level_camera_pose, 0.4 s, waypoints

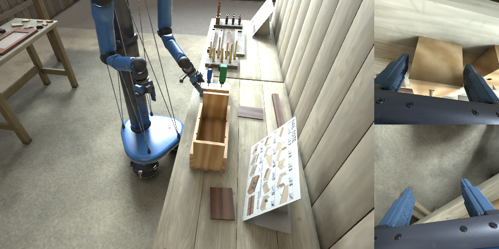R -222 833 1038, 9 99 -9, 64 1 77, 80. L 103 948 1328, 57 82 -8, 14 0 99, 92. Base. Camera 993, 0 69 72, 100 1 0
R445708510509599491564501577080 L526737582557582492514500599092 B500500500

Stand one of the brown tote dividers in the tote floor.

L516722581554584494511500599092
